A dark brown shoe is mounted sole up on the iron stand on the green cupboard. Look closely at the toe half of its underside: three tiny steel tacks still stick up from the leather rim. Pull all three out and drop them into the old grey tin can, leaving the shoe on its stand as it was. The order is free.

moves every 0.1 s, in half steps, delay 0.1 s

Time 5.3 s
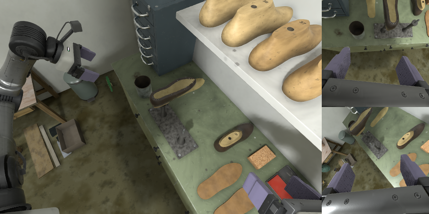C561 R554589255483562576596529497094e551618162 L439602347561576520531500405094e350619327

hold
B500504498
B500515494
B500529487
B500543481
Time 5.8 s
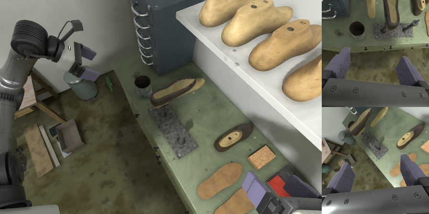C561 R552589257485563577595529495094e548618165 L439602352562576519530500404094e349619334

B499553477
B498558475
B497560474
B496558474
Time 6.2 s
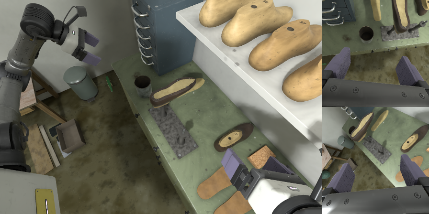C561 R544589269491562578595529488094e532618177 L438602371563576515522500403094e347619360

B495552476
B495543481
B496530486
B498516493
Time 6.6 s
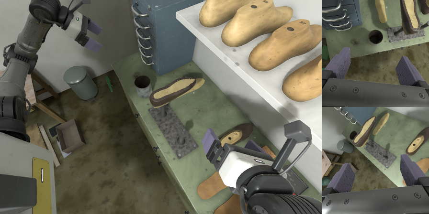C561 R536589277495562578594530482094e519618186 L437601386563577511516500401094e345619380

hold
hold
hold
hold
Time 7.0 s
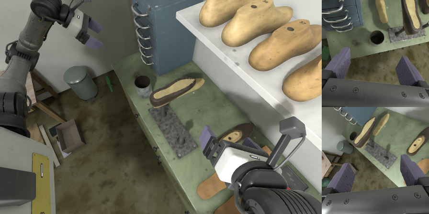C561 R536589277495563578594529482094e519618186 L437602386564576510516500401094e345619381

hold
hold
R489510512498504499500 L518506495500504500476
R478522526498510496500 L540514488500506500500
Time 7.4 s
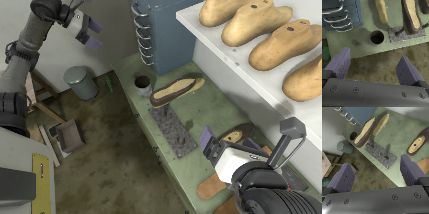C561 R535590278497563578594529481094e519618187 L438602386564576510515500401094e345618381

R462536544497518493500 L564524481499510497500
R448546559497522493500 L583534474499516497500
R440552566496524492500 L594538472499518497500
R438552566496526492500 L599536473501518496500
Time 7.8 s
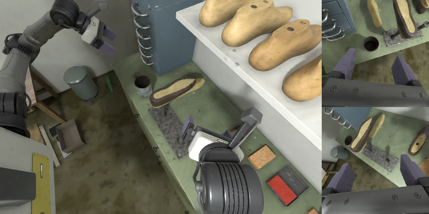C561 R525599290512565575591524466094e518622193 L455609381565576503505500400070e350607386

R439552565496526492500 L598536470501518496500
R439552565496526492500 L598536470501518496500
R439552565493526493500 L600536471499518494500e584384516
R437552564493526493500 L600536471498518496500e601394508
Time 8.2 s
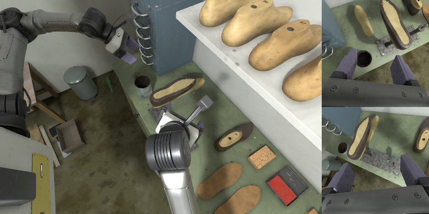C561 R511611304530567568583517447094e515626207 L476617375567574494492500400070e365582391

R439552565496526492500e470522586 L601534470499518497500e614414503
R439554565496526492500e472506583 L601532470501518496500
R440554566496526492500e483472578 L602530471499518494500
R443552565494526491500e489446577 L604524472499518494500
